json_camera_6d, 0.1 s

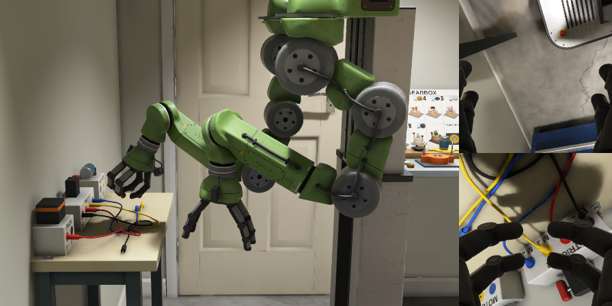R -301 118 1604, -47 86 18, -55 -13 -83, 22, tips 18 -19 131, 18 19 131, -18 19 131, -18 -19 131. L -24 190 1308, -5 95 30, 95 14 -29, 126, tips 18 74 147, 18 -74 147, -18 -74 147, -18 74 147. Base. Camera 550, 1 -98 -22
{"right": {"position": [-0.301, 0.118, 1.604], "rotation": [0.691, 0.490, -0.532, -0.547, -0.126, -0.827], "gripper": 0.022, "thumb": [0.018, -0.019, 0.131], "index": [0.018, 0.019, 0.131], "middle": [-0.018, 0.019, 0.131], "ring": [-0.018, -0.019, 0.131]}, "left": {"position": [-0.024, 0.190, 1.308], "rotation": [0.321, -0.275, 0.907, 0.946, 0.140, -0.292], "gripper": 0.126, "thumb": [0.018, 0.074, 0.147], "index": [0.018, -0.074, 0.147], "middle": [-0.018, -0.074, 0.147], "ring": [-0.018, 0.074, 0.147]}, "base": [0.000, 0.000, 0.000]}

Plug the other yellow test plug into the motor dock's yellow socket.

{"right": {"position": [-0.288, 0.114, 1.618], "rotation": [0.596, 0.475, -0.647, -0.655, -0.178, -0.734], "gripper": 0.022, "thumb": [0.018, -0.020, 0.130], "index": [0.018, 0.019, 0.131], "middle": [-0.018, 0.019, 0.131], "ring": [-0.018, -0.019, 0.131]}, "left": {"position": [-0.024, 0.190, 1.308], "rotation": [0.321, -0.275, 0.906, 0.946, 0.140, -0.292], "gripper": 0.126, "thumb": [0.018, 0.074, 0.147], "index": [0.018, -0.074, 0.147], "middle": [-0.018, -0.074, 0.147], "ring": [-0.018, 0.074, 0.147]}, "base": [0.000, 0.000, 0.000]}
